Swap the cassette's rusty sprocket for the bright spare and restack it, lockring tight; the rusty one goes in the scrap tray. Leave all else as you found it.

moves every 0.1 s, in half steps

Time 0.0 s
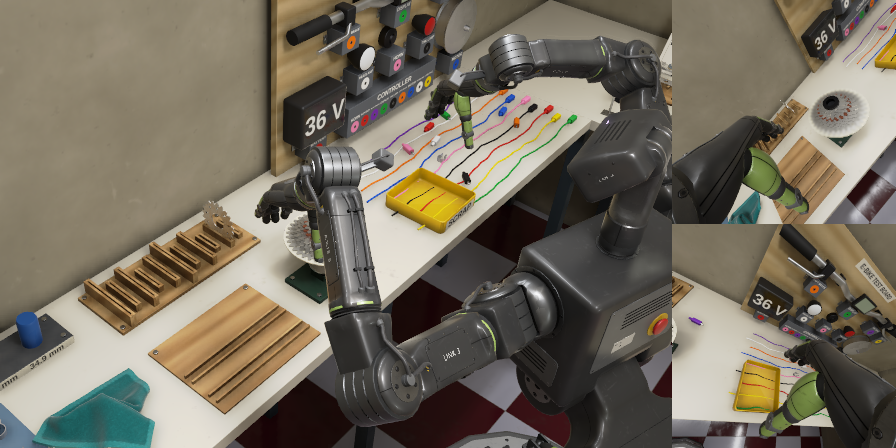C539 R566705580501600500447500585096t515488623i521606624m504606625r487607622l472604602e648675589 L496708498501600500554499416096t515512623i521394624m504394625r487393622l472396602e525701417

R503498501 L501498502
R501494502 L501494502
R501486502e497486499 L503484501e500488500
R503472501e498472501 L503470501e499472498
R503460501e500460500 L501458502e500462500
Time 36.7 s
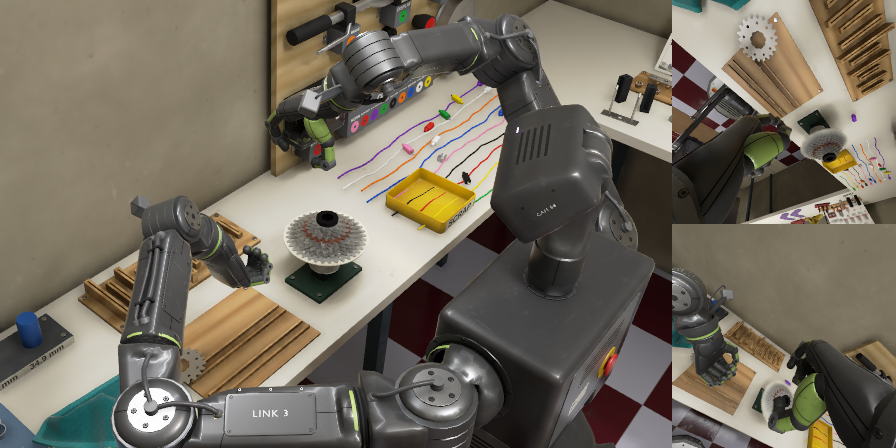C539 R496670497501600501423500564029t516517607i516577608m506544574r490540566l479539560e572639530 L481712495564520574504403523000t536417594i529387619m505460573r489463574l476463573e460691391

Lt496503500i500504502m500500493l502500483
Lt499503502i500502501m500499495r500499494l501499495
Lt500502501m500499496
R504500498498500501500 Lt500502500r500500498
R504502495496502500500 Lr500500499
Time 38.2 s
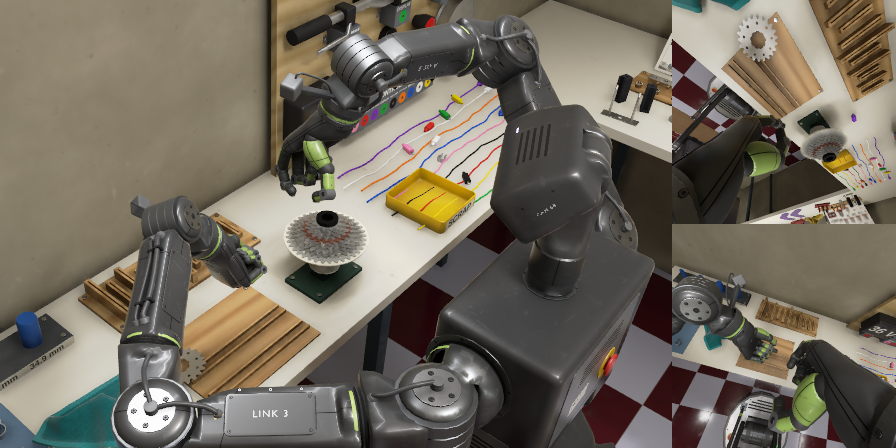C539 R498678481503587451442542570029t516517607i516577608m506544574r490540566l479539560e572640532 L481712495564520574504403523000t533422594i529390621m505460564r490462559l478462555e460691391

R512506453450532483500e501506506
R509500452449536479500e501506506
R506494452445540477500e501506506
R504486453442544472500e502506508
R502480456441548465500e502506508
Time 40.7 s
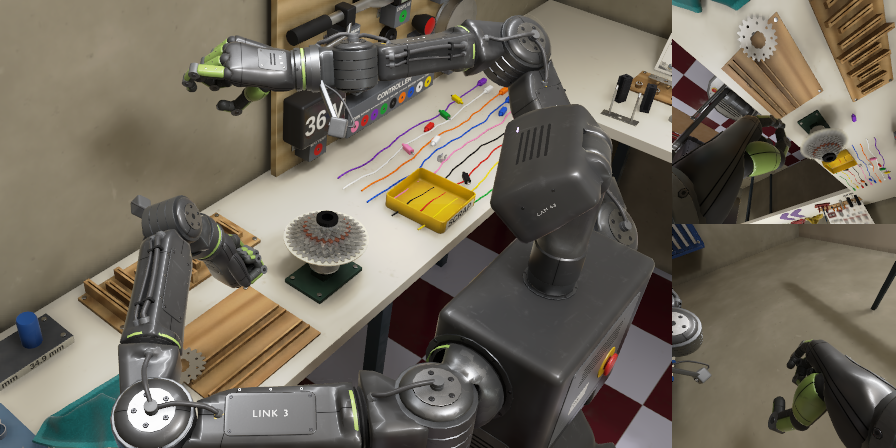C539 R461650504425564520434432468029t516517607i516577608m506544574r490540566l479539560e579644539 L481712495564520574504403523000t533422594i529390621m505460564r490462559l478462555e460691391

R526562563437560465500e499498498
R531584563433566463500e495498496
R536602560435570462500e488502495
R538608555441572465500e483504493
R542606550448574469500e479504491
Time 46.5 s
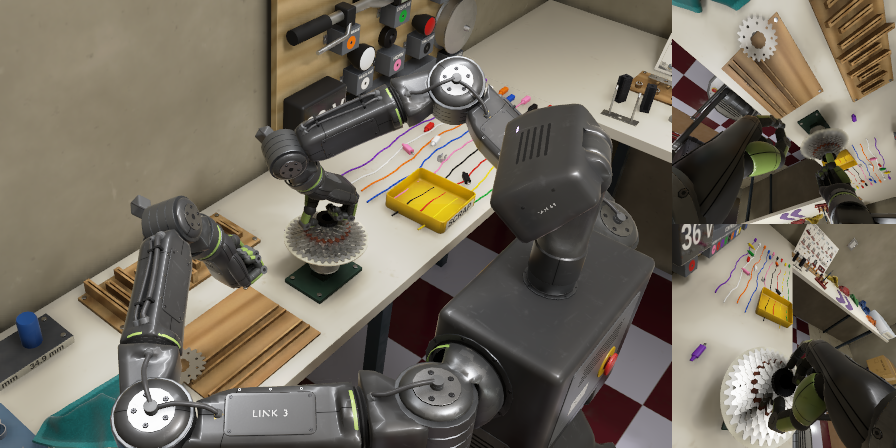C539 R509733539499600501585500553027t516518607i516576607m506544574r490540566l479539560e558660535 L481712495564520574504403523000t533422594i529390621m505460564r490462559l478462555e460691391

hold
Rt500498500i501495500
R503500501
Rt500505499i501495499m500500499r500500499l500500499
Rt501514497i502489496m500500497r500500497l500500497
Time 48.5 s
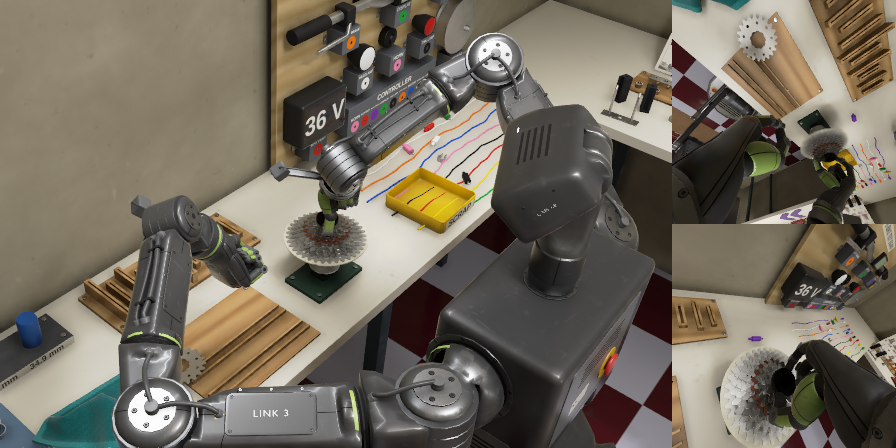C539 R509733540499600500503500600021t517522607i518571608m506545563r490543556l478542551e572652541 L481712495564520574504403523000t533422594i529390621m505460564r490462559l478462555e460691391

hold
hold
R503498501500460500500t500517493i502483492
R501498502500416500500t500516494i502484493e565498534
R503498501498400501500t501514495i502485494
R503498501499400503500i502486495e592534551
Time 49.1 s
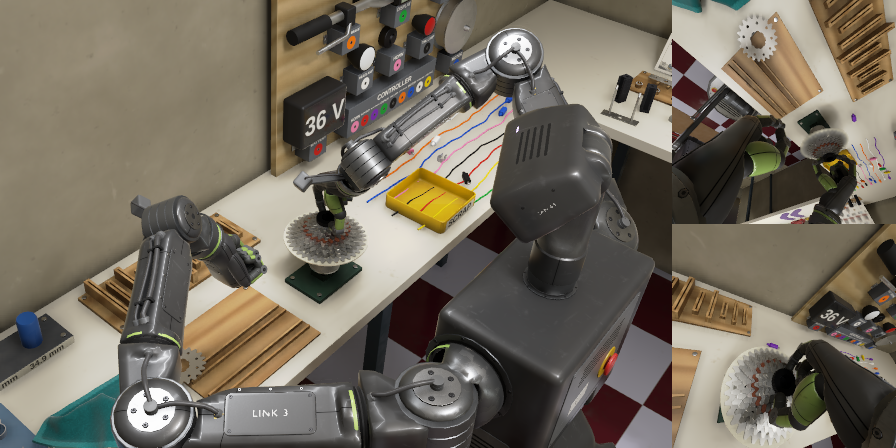C539 R509733540500600499455501589021t517521607i517571608m506545563r490543556l478542551e584653548 L481712495564520574504403523000t533422594i529390621m505460564r490462559l478462555e460691391

R503496501501400502500t500511496i502489496
R503496501500402500500
R502496499500414500500
R502496499501426502500
R502496499501430502500
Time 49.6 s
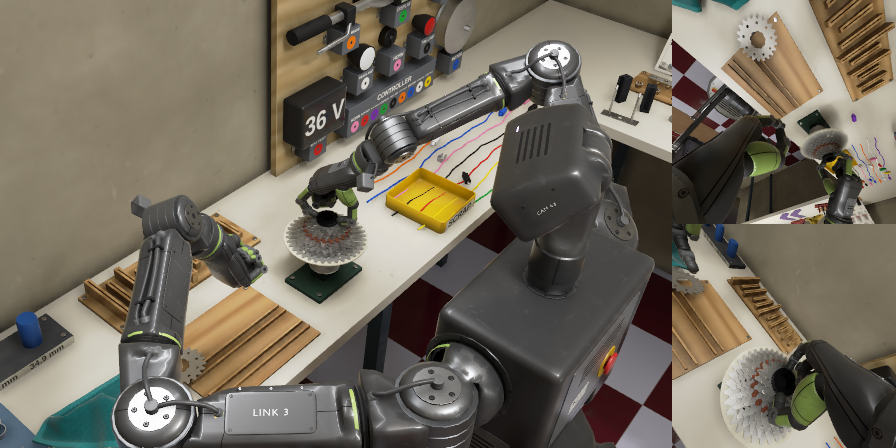C539 R509733540500600500403500525021t517522607i517571608m506545563r490543556l478542551e602662556 L481712496564520574504403524000t533422594i529390621m505460564r490462559l478462555e460691391

R502496499498432501500
R502496499498434501500
R502496499500432500500
R502496499500428500500
R502496499500424500500
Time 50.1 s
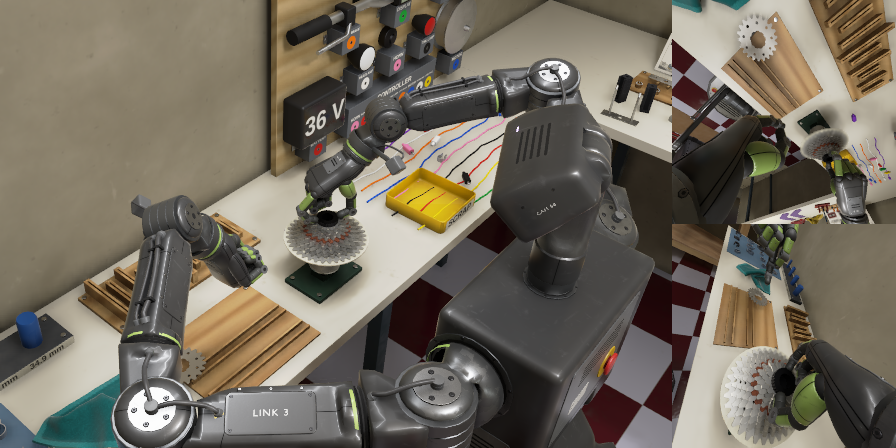C539 R508733540500600501408500462021t517522607i517572608m506545563r490543556l478542551e604673559 L481712495564520574504403523000t533422594i529390621m505460564r490462559l478462555e460691391

R502496499500418500500
R502496499499408498500
R502496499499400498500e419528488
R502496499500398500500
R502496499500400500500e404514471
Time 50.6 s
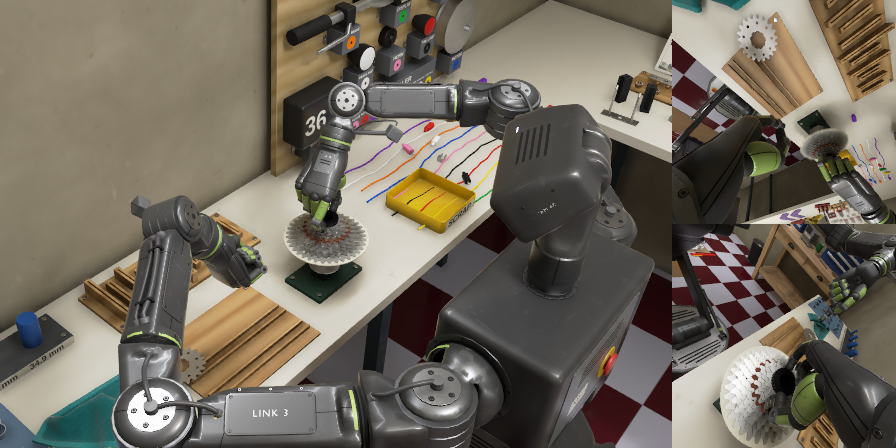C539 R508733540500600501469501405021t517522607i517572608m506545563r490543556l478542551e586682558 L481712495564520574504403524000t533422594i529390621m505460564r490462559l478462555e460691391

R503496501499400498500
R503496501499398498500e403502453
R504496500502398499500
R504496500502422499500
R503496501501462497500
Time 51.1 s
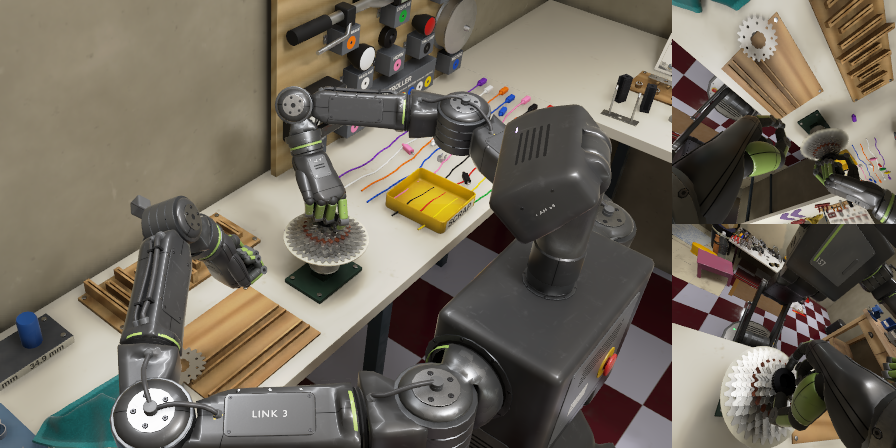C539 R508733539499600501550501413021t517522607i517572608m506545563r490543556l478542551e565683547 L481712495564520574504403523000t533422594i529390621m505460564r490462559l478462555e460691391

hold
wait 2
Rt500505499i501493498
Rt501500500i500499500
Rt500498500i500502500
Rt499496500i500504500
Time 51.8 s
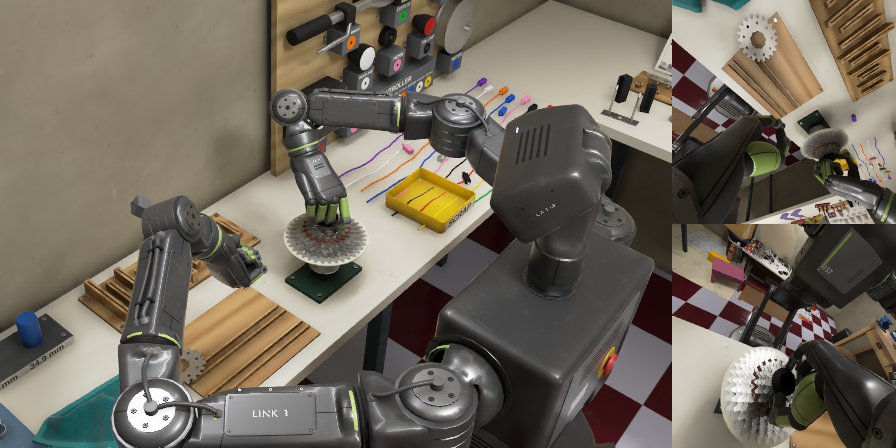C539 R508733539500600501557501418023t517521607i517574608m506545563r490543556l478542551e563683547 L481712495564520574504403523000t533422594i529390621m505460564r490462559l478462555e460691391

Rt498496500i500504499
Rt499497500
Rm500499503r500498502l500499502
R504498498i499500500m500499507r500499504l500499503
R504498498498512501500m500498507r500497504l501497504
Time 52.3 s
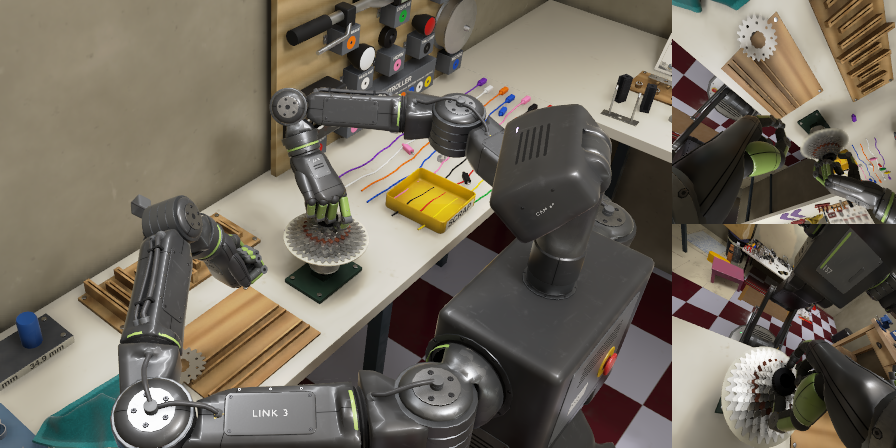C539 R508733539500600501557501418029t516517607i517577608m506544565r490542557l478541552e563683547 L481712495564520574504403523000t533422594i529390621m505460564r490462559l478462555e460691391

R503496501498534501500m500500506r500499506l501499505e523494513
R503496501500560500500m500500504r500499503
R503496501503584501500m500501503r500500502l500500503
R504498500501596502500r500500502e583500542
R505498502498600501500l500500502
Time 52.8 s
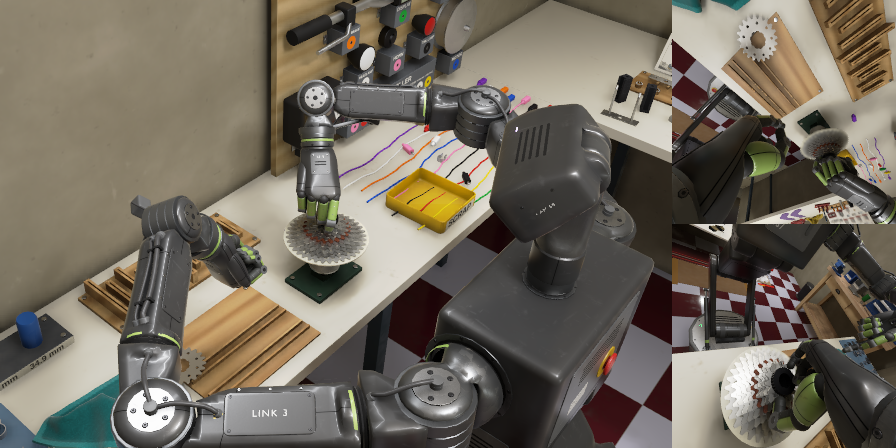C539 R508733540500600502509502400028t516517607i516577608m506544573r490540563l478539558e577682554 L481712495564520574504403523000t533422594i529390621m505460564r490462559l478462555e460691391

R503496501498602501500r500500502e593490530
R502496499499602503500r500500502
R502496499501598502500e583472513
R504498498500594500500
R504498498498588501500
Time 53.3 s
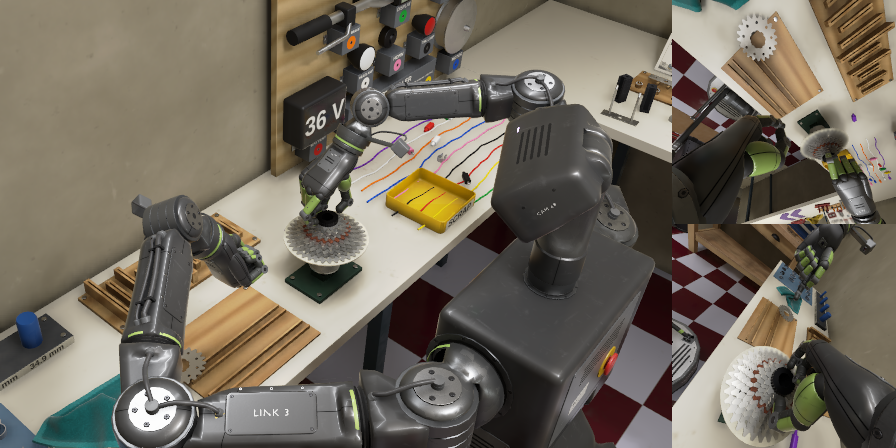C539 R508733540501600501425501434028t516517607i516577608m506544574r490540566l478539560e600676560 L481712496564520574504403523000t533422594i529390621m505460564r490462559l478462555e460691391

R502498499499578503500e531446490
R501498497499570503500
R501496497500566500500
R503498496499566498500e494462488
R502498499500564500500e492492497
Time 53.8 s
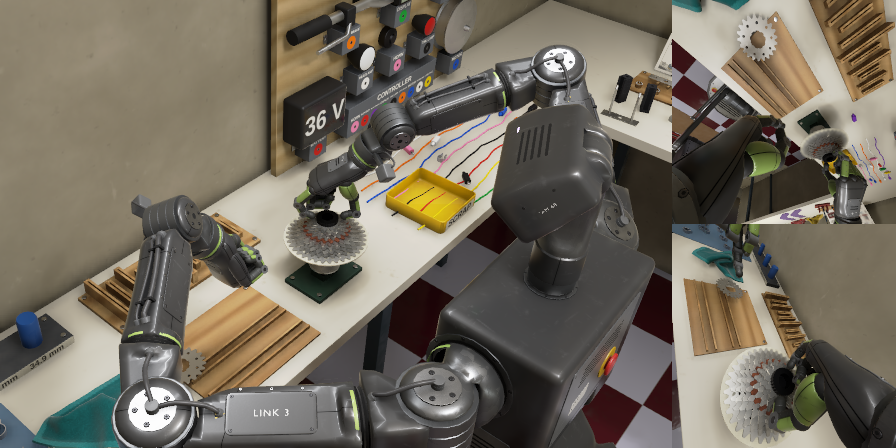C539 R509733540500600500400500497028t516517607i516577608m506544574r490540566l478539560e604663556 L481712495564520574504403523000t533422594i529390621m505460564r490462559l478462555e460691391

R502498499500566500500e485520506
R503498501498578501500e471526506
R502498499499590503500
R501498497501598502500
R501498497500602500500e408478471
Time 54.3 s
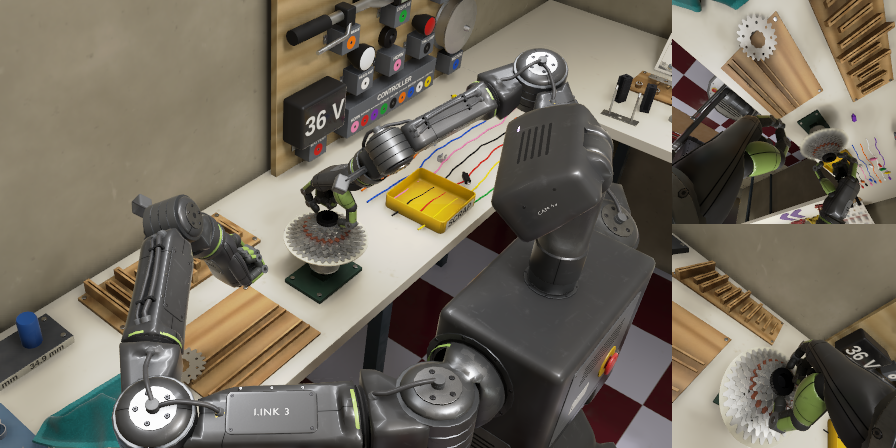C539 R509733540499600499430500572028t516517607i516577608m506544574r490540566l478539560e594665556 L481712496564521574504403524000t533422594i529390621m505460564r490462559l478462555e460691391

R501498497499602498500
R501498497499600498500e408488462
R503500496499602498500e412486456
R504500498499600498500
R502498499499600498500e429512463
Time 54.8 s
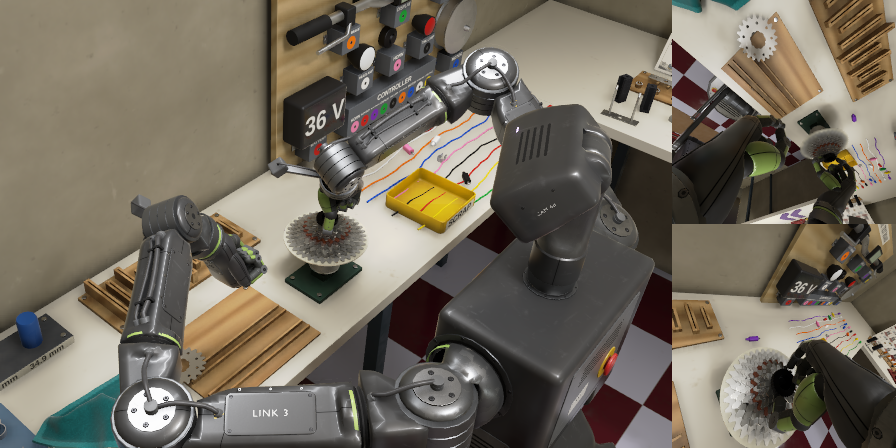C539 R509733540499600500518501598028t516517607i516577608m506544574r490540566l478539560e571662546 L481712495564520574504403523000t533422594i529390621m505460564r490462559l478462555e460691391

R502500499499600498500e435502457
R501500497500600500500e442502458
R501498497500592500500
R504498498499558498500
R503498501500518500500
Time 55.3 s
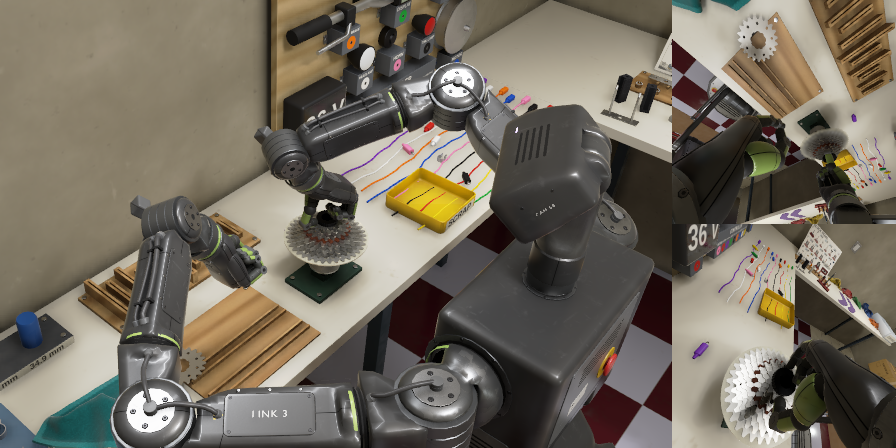C539 R509733539499600500584501554028t516517607i516577608m506544574r490540566l478539560e559665538 L481712495564520574504403523000t533422594i529390621m505460564r490462559l478462555e460691391

hold
R504498500
R504498500500500500500t501505500i501495500
hold
Ri501495500
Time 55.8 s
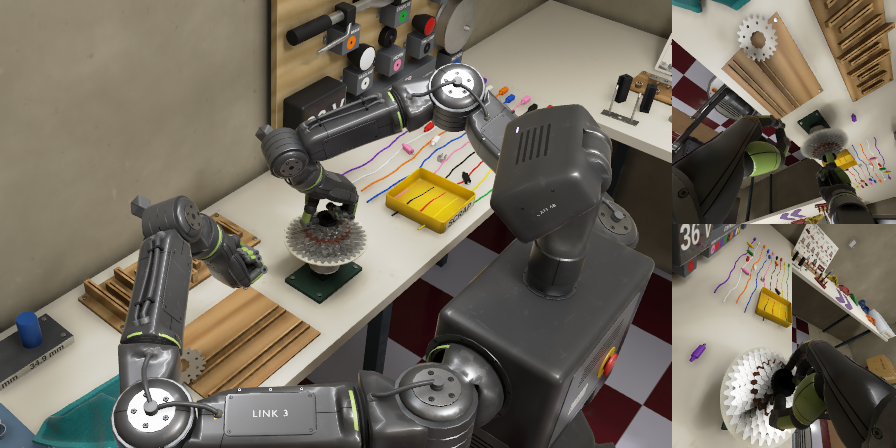C539 R509733539499600500585501553025t516519607i517574608m506544574r490540566l478539560e559665538 L481712495564520574504403523000t533422594i529390621m505460564r490462559l478462555e460691391

Rt500498500i500495500
Rt500500499i500498499
Rt501505499i501495498m500500498r500500498l501500498
Rt501510497i502491496m500500497r500500497
Rt501510498m500500497r500500497l501500497
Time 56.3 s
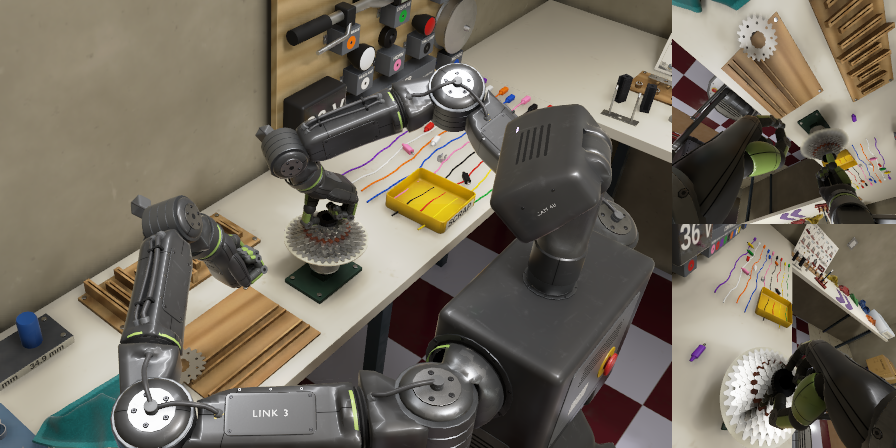C539 R509733539499600500585501553022t516521606i517571607m506544572r490540564l479539558e559665538 L481712495564520574504403523000t533422594i529390621m505460564r490462559l478462555e460691391

R503498501500496500500t501512497i501489496m500500497r500500497
R503498501500476500500m500500497r500500497l500500498
R503498501500452500500m500500497r500500497l500500498
R504498503501428502500i502488496m500500497r500500497l500500498e530478514
R504498503501410502500
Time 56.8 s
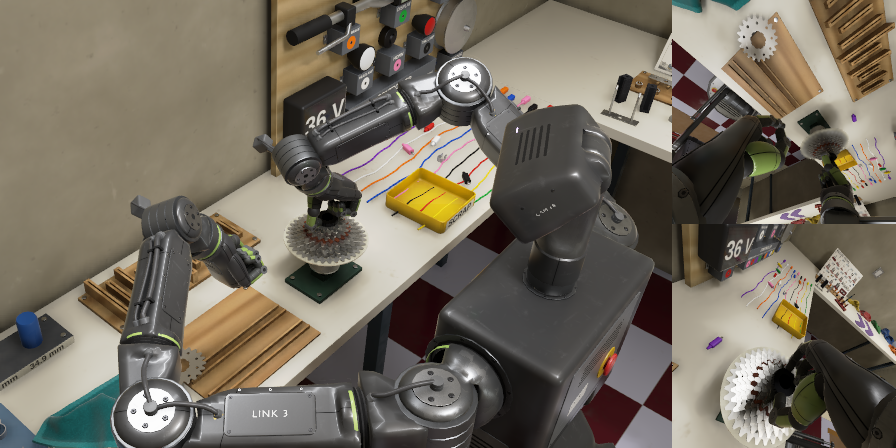C539 R509733539499600500562501578021t517521606i517571607m506544567r490540560l479539555e563662540 L481712495564520574504403523000t533422594i529390621m505460564r490462559l478462555e460691391

R504498503500402500500t500511497m500500497r500501497l500501498e551476525
R502498504500400500500
R501498502500400500500m500501497l500501498
R503498501500402500500r499501499e578498536
R503498501500400500500
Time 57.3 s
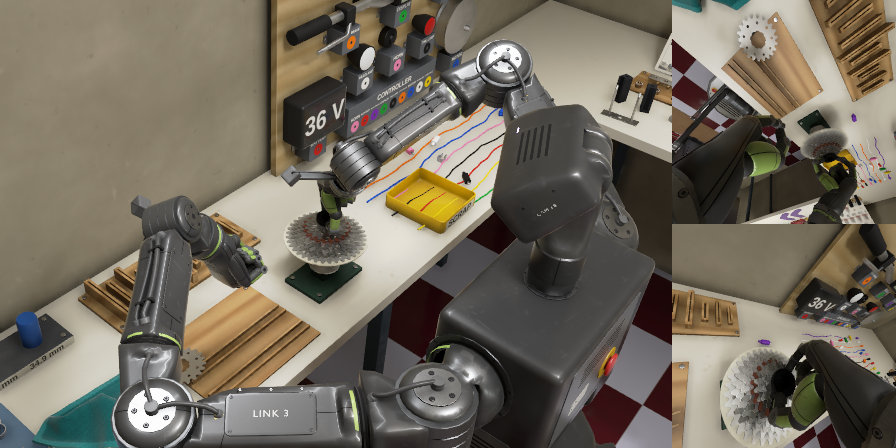C539 R509733540499600499473500596022t517521607i517571608m506545563r490541557l478541552e580658549 L481712495564520574504403523000t533422594i529390621m505460564r490462559l478462555e460691391

R503498501500400500500e586514534
R503498501500402500500r500502499l500501499
R502498499501402502500
R502498499501412502500e558524517
R502498499500422500500
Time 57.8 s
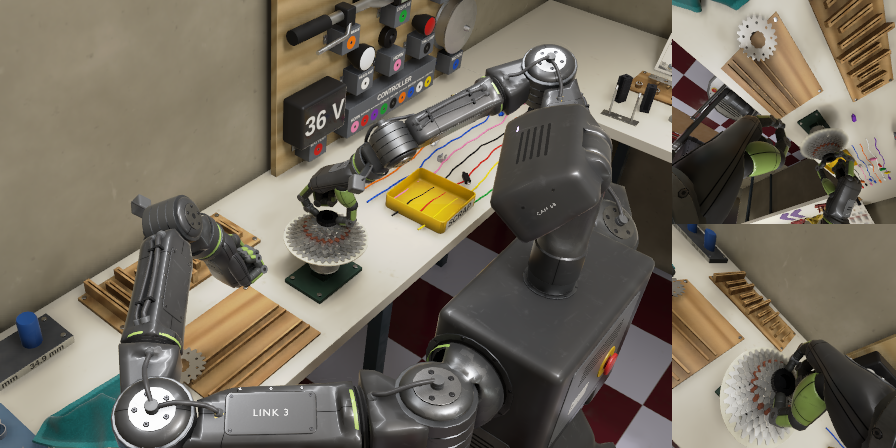C539 R509733540500600500407500538022t517522607i517571608m506545563r490543556l478542551e601664556 L481712496564520574504403524000t533422594i529390621m505460564r490462559l478462555e460691391

R502498499500430500500
R502498499498432501500
R502498499497434499500
R503498501499432498500
R503498501500428500500
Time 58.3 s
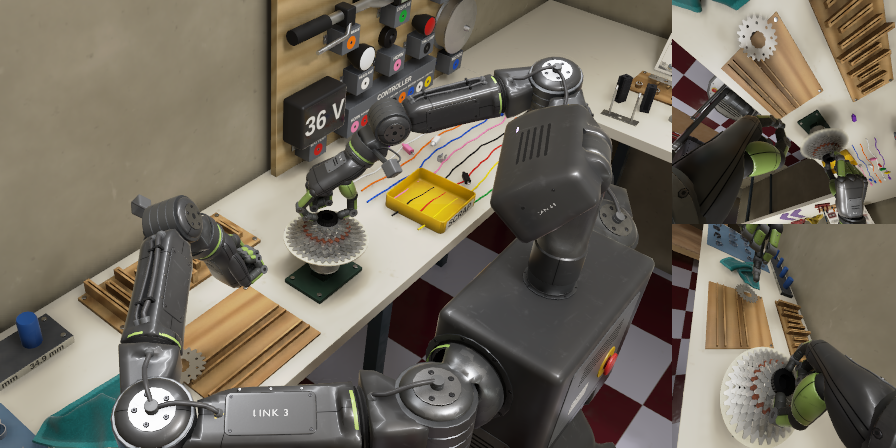C539 R508733540500600501404500473021t517522607i517572608m506545563r490543556l478542551e605672559 L481712495564520574504403523000t533422594i529390621m505460564r490462559l478462555e460691391

R502498499500424500500
R502498499499418498500
R503498501497408499500
R503498501497400499500e417526487
R502498499499400498500
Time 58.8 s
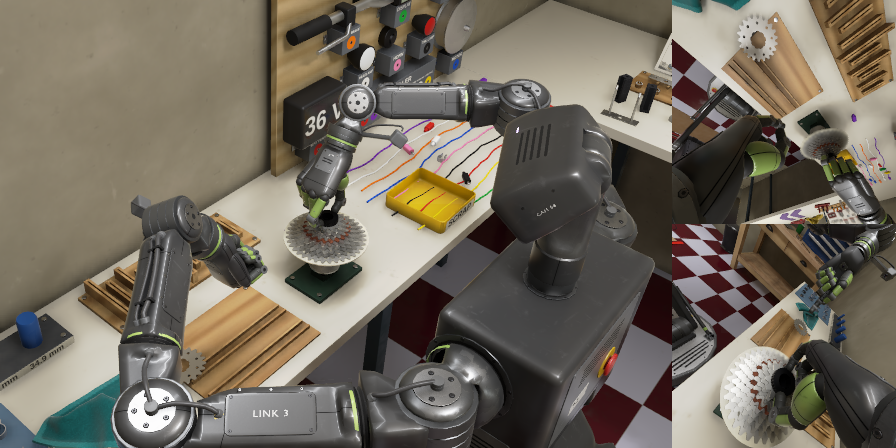C539 R508733540500600501453501412021t517522607i517572608m506545563r490543556l478542551e591682559 L481712495564520574504403523000t533422594i529390621m505460564r490462559l478462555e460691391

R502498499500400500500
R503500501499398498500e403508461
R504500500501398497500
R504500500501400497500
R504500500499426498500e439494462
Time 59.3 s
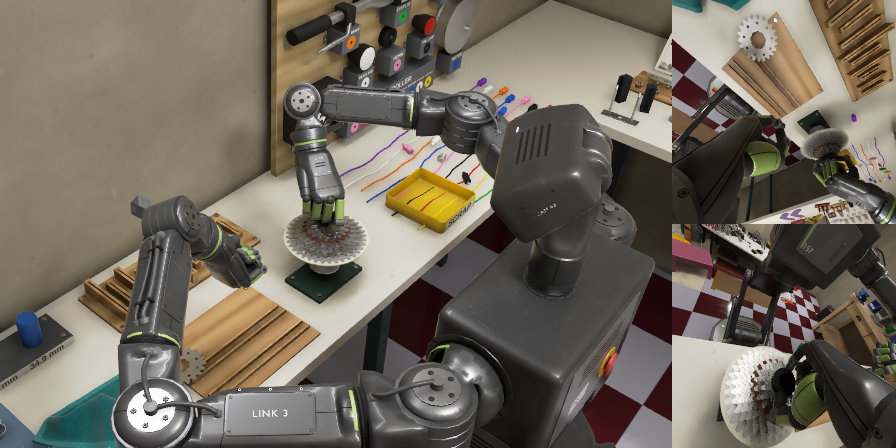C539 R508733539499600501544502410021t517522607i517572608m506545563r490543556l478542551e567684549 L481712495564520574504403523000t533422594i529390621m505460564r490462559l478462555e460691391

R503500501499466498500
hold
hold
Rt499509497 L503498501
Rt499504499i501494498
Rt500499500i500500501
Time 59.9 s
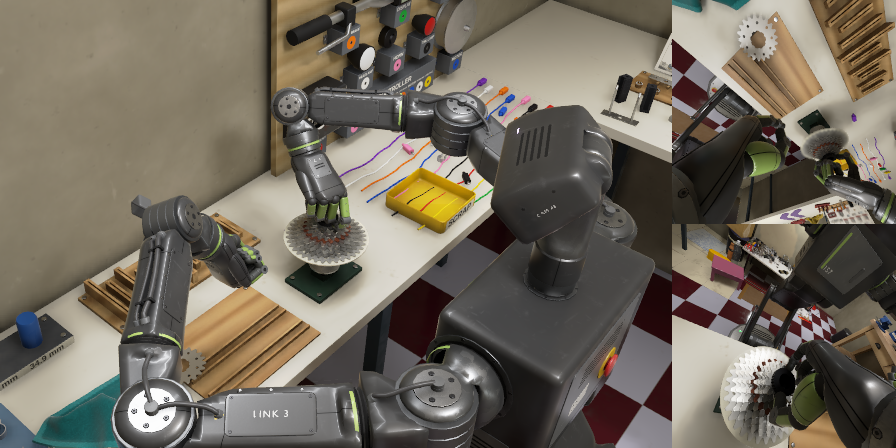C539 R508733539499600501558501418021t517522607i517572608m506545563r490543556l478542551e563683547 L481712495564520574504403523000t533422594i529390621m505460564r490462559l478462555e460691391

Rt500497500i500502500
Rt499495500i499504500
R504498500
Rt500498500
Rm500499502r500499501l500499501
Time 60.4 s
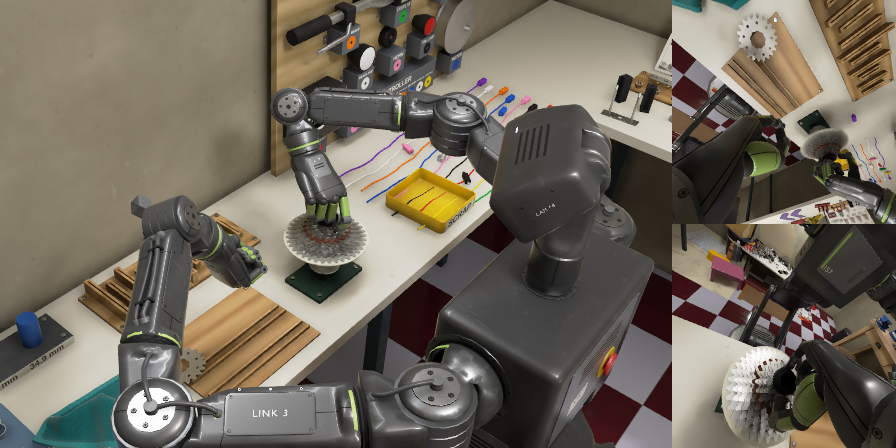C539 R508733540499600501557501418028t516518607i516577608m506545563r490543556l478542551e563683547 L481712495564520574504403524000t533422594i529390621m505460564r490462559l478462555e460691391

Rt500499500m500499505r500499502
R504496498500514500500i500500499m500498507r500498506l501498505
R502496499500536500500m500499507r500499504l501499504
R503498501500564500500m500500506r500499506
R503498501500586500500r500499505l500499504
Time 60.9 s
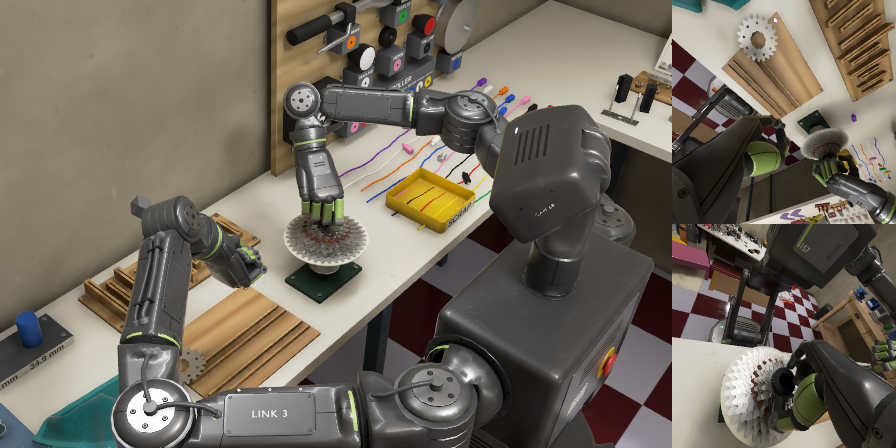C539 R508733539500600501525501403028t516517607i516577607m506543573r490541563l478540556e569684550 L481712495564520574504403523000t533422594i529390621m505460564r490462559l478462555e460691391

R504498503500598500500r500499503e582500541
R504498500498600501500r500500502l501499502
R504496498499600503500m500500501l501500501e597488530
R503496501501602502500
R502496499500600500500e579476513
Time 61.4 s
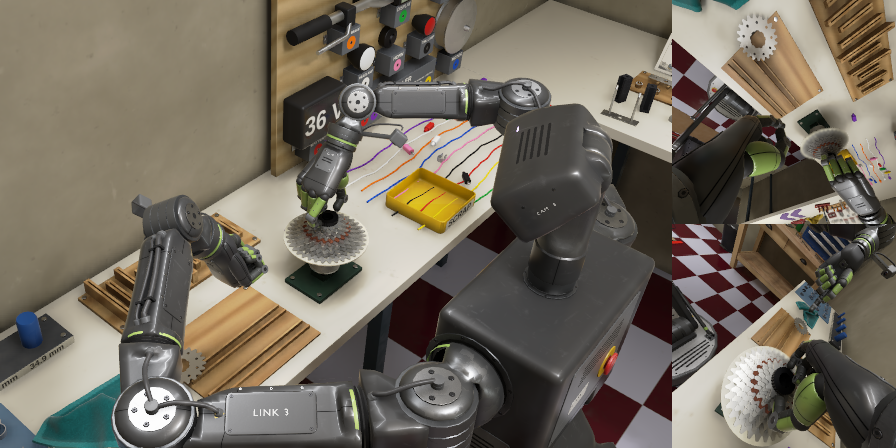C539 R508733540501600501436502423028t516517607i516577607m506543574r490540566l479539559e593681559 L481712495564520574504403523000t533422594i529390621m505460564r490462559l478462555e460691391

R502498499498594501500
R502498499499586503500e548454497
R503498496499578503500
R503496496498570501500e514448488
R501498497498568501500
